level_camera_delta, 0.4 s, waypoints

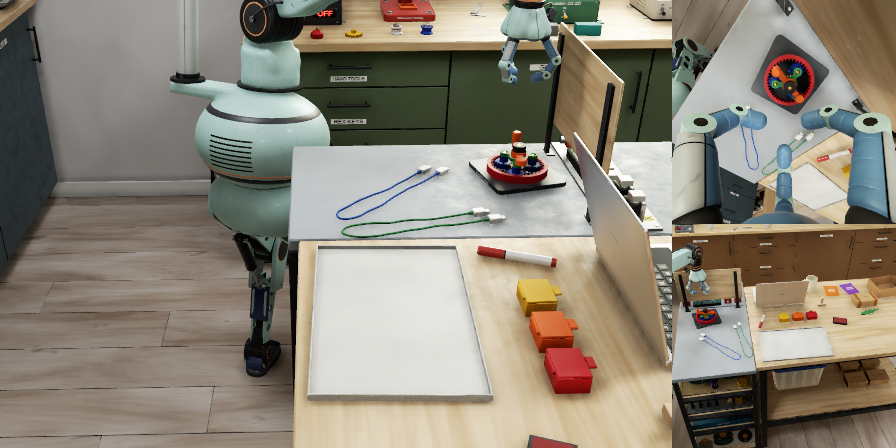R 366 533 1563, 0 100 -1, 29 -1 -96, 42, tips 0 -29 132, 25 14 132, -25 15 132. Base. Camera 1621, 0 48 88, 100 0 0

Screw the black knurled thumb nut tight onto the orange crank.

done
